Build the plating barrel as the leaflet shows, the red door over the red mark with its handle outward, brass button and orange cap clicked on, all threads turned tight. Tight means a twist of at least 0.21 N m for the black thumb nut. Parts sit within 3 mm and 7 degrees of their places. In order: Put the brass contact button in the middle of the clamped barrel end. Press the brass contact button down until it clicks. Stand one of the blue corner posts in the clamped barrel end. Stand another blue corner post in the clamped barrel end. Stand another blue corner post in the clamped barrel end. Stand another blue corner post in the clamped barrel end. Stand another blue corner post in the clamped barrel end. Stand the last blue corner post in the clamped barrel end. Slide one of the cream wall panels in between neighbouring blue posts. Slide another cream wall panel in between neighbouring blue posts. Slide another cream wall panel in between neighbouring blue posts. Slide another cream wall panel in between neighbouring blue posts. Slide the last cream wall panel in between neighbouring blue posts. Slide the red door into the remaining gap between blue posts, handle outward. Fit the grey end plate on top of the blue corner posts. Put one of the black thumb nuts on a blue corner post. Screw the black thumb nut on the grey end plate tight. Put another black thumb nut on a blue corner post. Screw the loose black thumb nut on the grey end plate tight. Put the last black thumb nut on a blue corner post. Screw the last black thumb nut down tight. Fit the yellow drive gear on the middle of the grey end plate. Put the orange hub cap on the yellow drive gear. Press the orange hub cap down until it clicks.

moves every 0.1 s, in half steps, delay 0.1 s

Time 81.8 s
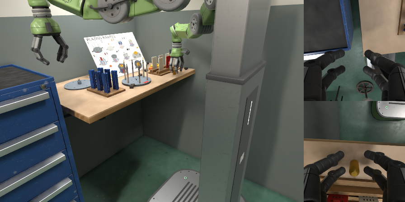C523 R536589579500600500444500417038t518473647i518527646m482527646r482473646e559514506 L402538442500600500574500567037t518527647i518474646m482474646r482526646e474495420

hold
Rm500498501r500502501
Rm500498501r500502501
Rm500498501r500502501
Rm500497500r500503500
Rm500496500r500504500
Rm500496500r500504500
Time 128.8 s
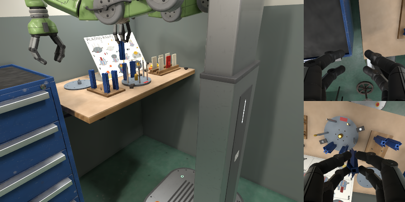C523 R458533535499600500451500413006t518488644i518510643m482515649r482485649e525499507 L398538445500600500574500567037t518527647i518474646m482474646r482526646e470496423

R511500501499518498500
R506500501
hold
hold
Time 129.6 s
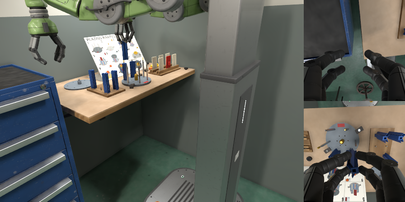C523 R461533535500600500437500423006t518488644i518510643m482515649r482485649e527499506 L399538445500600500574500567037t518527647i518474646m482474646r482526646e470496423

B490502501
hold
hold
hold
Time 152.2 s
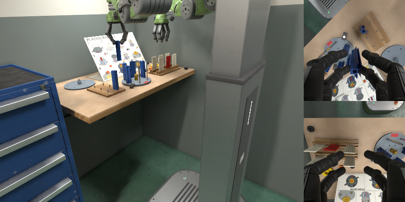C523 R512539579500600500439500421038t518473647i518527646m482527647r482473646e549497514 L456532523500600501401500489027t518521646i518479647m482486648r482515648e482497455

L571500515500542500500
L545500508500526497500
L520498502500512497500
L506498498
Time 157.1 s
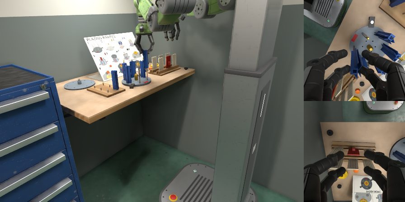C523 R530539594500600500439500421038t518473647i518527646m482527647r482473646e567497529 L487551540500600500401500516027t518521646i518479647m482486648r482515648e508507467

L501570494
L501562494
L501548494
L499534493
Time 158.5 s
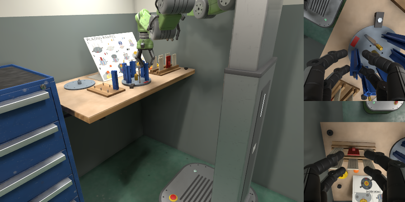C523 R530539594500600500439500421038t518473647i518527646m482527647r482473646e567497529 L487569540499600501401499516028t518522646i518479647m482484648r482516648e509514465

Lt500506500i500494500m500493499r500507499
Lm500488499r500513499
Lt500503500i500497500m500490499r500510499
Lt500499500i500499500m500494499r500506499
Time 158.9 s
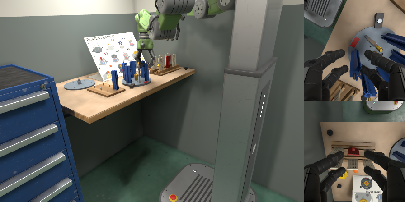C523 R530539594500600500439500421038t518473647i518527646m482527647r482473646e567497529 L487569539499600501401499516039t518528646i518473647m482479647r482522647e509514465

Li500501500
L500492497
L500482497
L500460497
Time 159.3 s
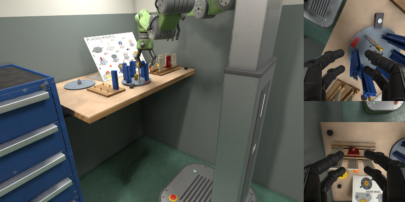C523 R530539594500600500439500421038t518473647i518527646m482527647r482473646e567497529 L487569539499600501401499516038t518527646i518473647m482473646r482527646e509514465

L499444496500498500500
L490442487500490500500
L477456475500480500500
L456474458500466500500
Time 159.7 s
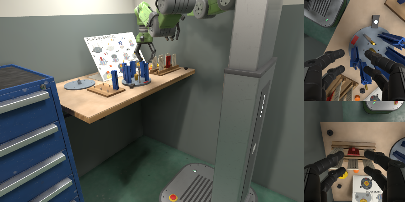C523 R530539594500600500439500421038t518473647i518527646m482527647r482473646e567497529 L487559539499600501401499513038t518527646i518473647m482473646r482528646e509511465

L437490440499452498500
L423498426499440498500
L415502419499434498500
L413504416500432500500e480508459
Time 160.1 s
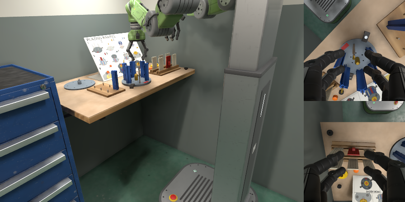C523 R530539594500600500439500421038t518473647i518527646m482527647r482473646e567497529 L475556528500600501402500481038t518527646i518473647m482473646r482528646e506510459

L414506418500432500500e481508464
L422510424498438501500e484506470
L433508435497448500500e483502478
L454508452497462500500
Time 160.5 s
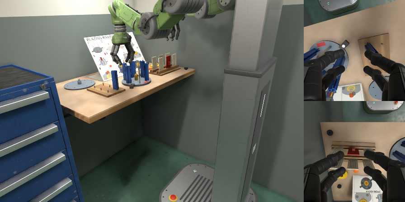C523 R530538594500600500439500421038t518473647i518527646m482527647r482473646e567497529 L457557512500600501422501438038t518527646i518473647m482473646r482528646e502512450

L472504471498476501500
L489502486
L498500494
L500498497500500500500
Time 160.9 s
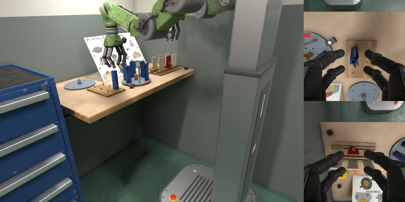C523 R530539594500600500439500421038t518473647i518527646m482527647r482473646e567497529 L450559505500600500435500424038t518527646i518473647m482473646r482528646e500512448

L502498499
hold
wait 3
L501498502
hold
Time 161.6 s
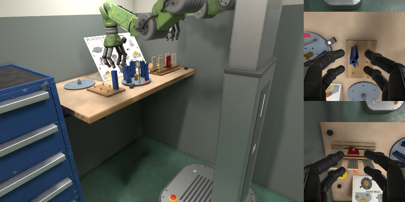C523 R530539594500600500439500421038t518473647i518527646m482527647r482473646e567497529 L450559505500600500435500424038t518527646i518473647m482473646r482528646e500512448

hold
hold
L503520498t500495500i500505500m500505500r500495500
L504540499501498502500
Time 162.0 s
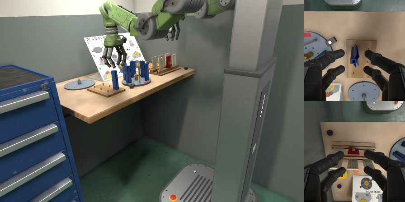C523 R530539594500600500439500421038t518473647i518527646m482527647r482473646e567497529 L450559505500600500435500424038t518527646i518473647m482473646r482528646e500512449

L503548498i500505500
L502540499i500503499
L500524497t500491497i500513496m500513496r500487496
L502508499t500498499i500503499m500503499r500497499
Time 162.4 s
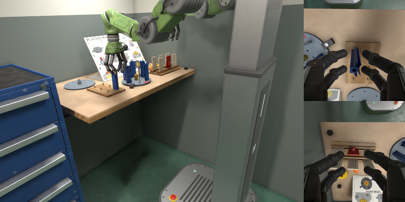C523 R530539594500600500439500421038t518473647i518527646m482527647r482473646e567497529 L450568505500600500436500423027t518522646i518479646m482478646r482523646e501515448

Lt500491497i500513496m500513496r500487496
Lt500504502i500494502m500495502r500505502
Lt500516502m500505501r500495501
Lt500522504m500506501r500494501
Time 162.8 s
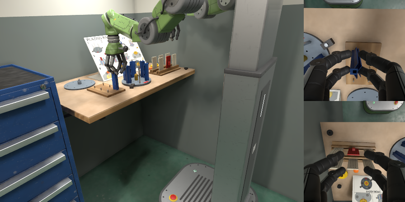C523 R530539594500600500439500421038t518473647i518527646m482527647r482473646e567497529 L450568505500600500436500423016t518517645i518485645m482484645r482516645e501515447

Lt500521502m500506501r500495501
Lt500520500m500506501r500494501
Lt500517499
Lm500507500r500494500
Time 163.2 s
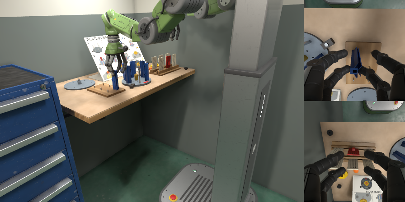C523 R530539594500600500439500421038t518473647i518527646m482527647r482473646e567497529 L450568506499600500436500423049t518544648i518479646m482486648r482515648e501515447

Lm500508499r500492499
hold
Lm500507498
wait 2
L500498497
L500488497
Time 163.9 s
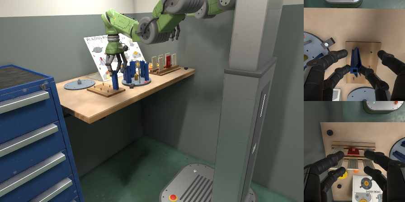C523 R530539594500600500439500421038t518473647i518527646m482527647r482473646e567497529 L450568506499600500436500423058t518553647i518479646m482486649r482515649e501515447

L500470497
L503450498500502500500
L507426502500512500500
L512408508500528500500
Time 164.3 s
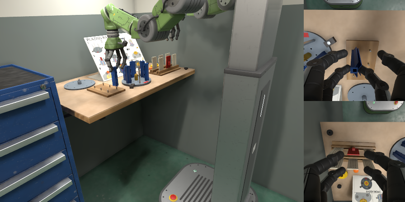C523 R530539594500600500439500421038t518473647i518527646m482527647r482473646e567497529 L451561505499600500435500424058t518553647i518479646m482486649r482515649e501513448

L519400518500548500500
L527404524499568498500
L533416532499586498500
L534432537500596500500
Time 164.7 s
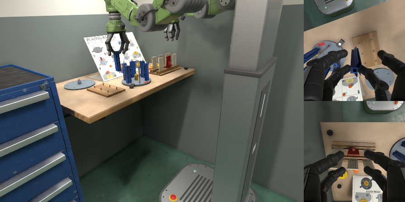C523 R530539594500600500439500421038t518473647i518527646m482527647r482473646e567497529 L455541510499600500411500454058t518553647i518479646m482486649r482515649e500505451

L538458539500598500500
L540480537500598500500
L539494536500598500500
L537498534500598500500
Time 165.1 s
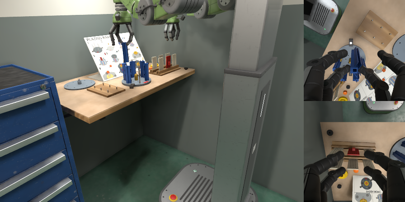C523 R530539594500600500439500421038t518473647i518527646m482527647r482473646e567497529 L463533518500600500403499524058t518553647i518479646m482486649r482515649e501499456

L537498537500598500500
L536500535500596500500
L531500529500582500500
L525498521500564500500
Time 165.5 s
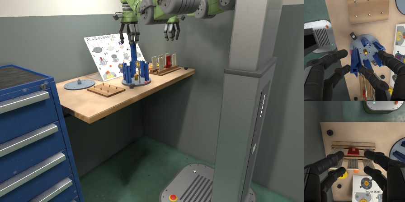C523 R530539594500600500439500421038t518473647i518527646m482527647r482473646e567497529 L470533526500600500440500580058t518553647i518479646m482486649r482515649e502499461

L516500513503542500500
L509502505503524500500
hold
hold
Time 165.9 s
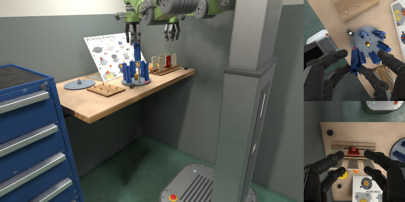C523 R530539594500600500439500421038t518473647i518527646m482527647r482473646e567497529 L473534529500600501464499593058t518553647i518479646m482486649r482515649e503500463

Le503458490
Le503458490
Le503458490
Le503458490
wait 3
L500506497
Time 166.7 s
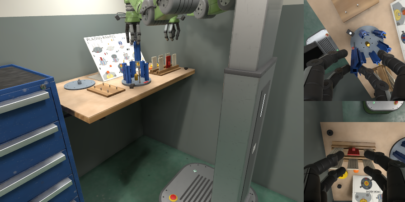C523 R530539594500600500439500421038t518473647i518527646m482527647r482473646e567497529 L473534529500600501464499593058t518553647i518479646m482486649r482515649e503500463

L500512497502500499500
L500516497e498508497
L500516497e499504498
Le499502498
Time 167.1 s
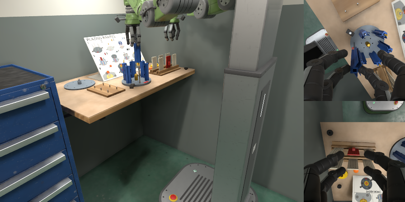C523 R530539594500600500439500421038t518473647i518527646m482527647r482473646e567497529 L473537529500600501464499593058t518553647i518479646m482486649r482515649e503501463

hold
L500498497
hold
L500502497
L500518497
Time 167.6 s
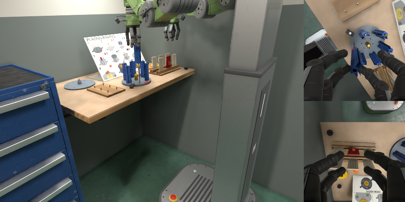C523 R530539594500600500439500421038t518473647i518527646m482527647r482473646e567497529 L473538529500600501464499593058t518553647i518479646m482486649r482515649e503502463

L500534497e501516494
L502548496e504520492
L502554496
L502566496
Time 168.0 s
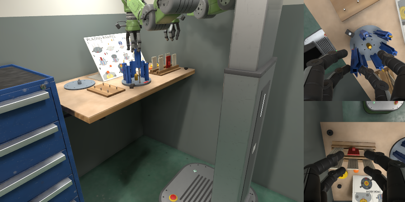C523 R530539594500600500439500421038t518473647i518527646m482527647r482473646e567497529 L473546529500600501464499593058t518553647i518479646m482486649r482515649e504505462

L500574497
L500576497
L500568497
L500554497
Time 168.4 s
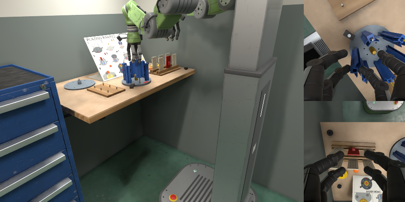C523 R530539594500600500439500421038t518473647i518527646m482527647r482473646e567497529 L473561529500600501464499593058t518553647i518479646m482486649r482515649e504512460

L499536496
L500518497
hold
hold
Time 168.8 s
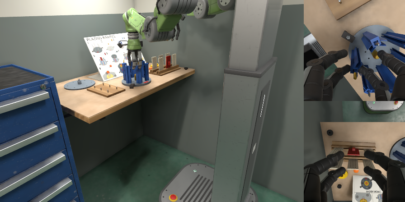C523 R530539594500600500439500421038t518473647i518527646m482527647r482473646e567497529 L473568529500600501464499593058t518553647i518479646m482486649r482515649e505515459

hold
Lm500492500r500508500
Lm500493500
Lm500494499r500507500
Lm500494499r500507499
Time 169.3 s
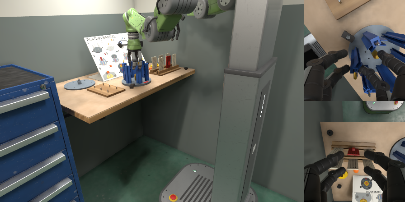C523 R530539594500600500439500421038t518473647i518527646m482527647r482473646e567497529 L473568529500600501464499593058t518553647i518479646m482482649r482519649e505515459

Lm500494499r500505499
Lm500494499r500505499
L500498497m500493499r500506499
Lm500493499r500506499
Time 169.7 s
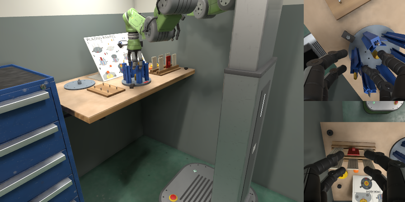C523 R530539594500600500439500421038t518473647i518527646m482527647r482473646e567497529 L473568529500600501464499593058t518553647i518479646m482475648r482525648e505515459

Lm500492499r500506498
Lm500492500r500507499
Lr500506499
Lm500497500
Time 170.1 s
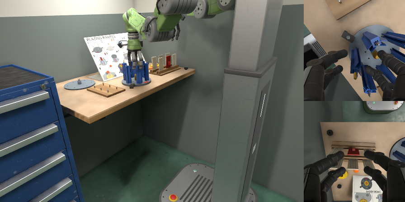C523 R530539594500600500439500421038t518473647i518527646m482527647r482473646e567497529 L473568529500600501464499593058t518553647i518479646m482467647r482532647e505515459

R500498497500498500500t500497500i500503500m500502499r500497500 L500498497t500494500i500494501m500504500r500496500
R496498495500490500500t500495500i500505500m500505499r500495500 L500490497t500488499i500494500m500506499r500495500
R491498495500476500500r500495500 L500480497t500485500
R482498494500454500500m500503500 L499464496t500488500m500506500r500495500
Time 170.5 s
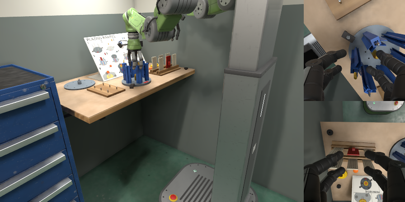C523 R530539594500600500441500419042t518471647i518529646m482529646r482471646e567497529 L473567529500600501464499593056t518547647i518476647m482467647r482532647e505515459

R474498493500432500500 L497448492500498500500t500488500r500496500
R466502489501414502500 L485428478500494500500t500495500i500501500m500501500r500499500
R463510489503402500500 L472414461499488498500t500494499i500509498m500510498r500490498
R460532488502398499500 L454410439499480498500t500498500i500499500m500501500r500499500
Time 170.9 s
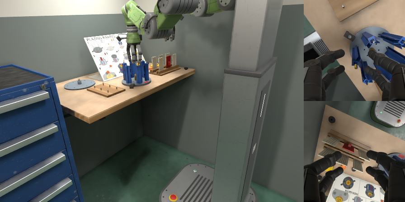C523 R525539593500600500483500402048t518468647i518532646m482532646r482468646e565495529 L472557528500600502462498593043t518533647i518473646m482472647r482528647e504512459

R460554488500398500500 L439416421499472498500t500495500i500498500
R463574489500406500500 L429438408499468498500t500492498i500506498m500507498r500492498
R468578489501418502500 L426460403497466500500t500498500i500498500m500498500r500502500
R478564492501442502500 L426482400497466500500t500499500
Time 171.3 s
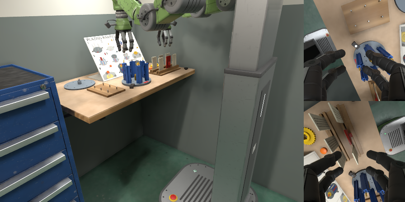C523 R517549591501600499552499414048t518468647i518532646m482532646r482468646e562496530 L460540513500600502446499584036t518528646i518475646m482476646r482525646e502503452

R488542494501464502500 L426492400497466500500t500502501
R495518497501484502500 L426498400497466500500i500497501r500503501
L426500400498466501500
R502498499 L427500402498466501500
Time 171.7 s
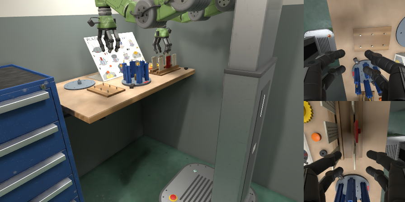C523 R513559590501600500575499434048t518468647i518532646m482532646r482468646e561500529 L444538493501600501428500569037t518527646i518474646m482474646r482527646e499501444

L427500405498466501500
L434498414497470500500
L446500426497474500500
L460498447498482501500
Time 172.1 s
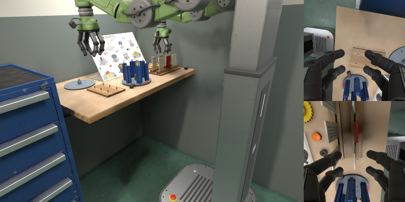C523 R513559590500600500575500434048t518468647i518532646m482532646r482468646e561500529 L430538474501600501413501550038t518527646i518473646m482474646r482527647e493500439

L477498467498488501500
L490498485
hold
Le510474497
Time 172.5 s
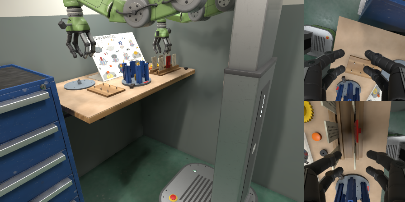C523 R513559590500600500575500434048t518468647i518532646m482532646r482468646e561500529 L423538466501600500409501542038t518527646i518473646m482474646r482527647e490500438

Le510472497
hold
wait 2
R503500500 L503498500
hold
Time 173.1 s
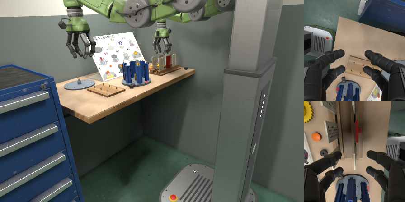C523 R513559590500600500575500434048t518468647i518532646m482532646r482468646e561500529 L423538466501600500409501542038t518527646i518473646m482474646r482527647e490500438

hold
hold
R502512499
R503528498
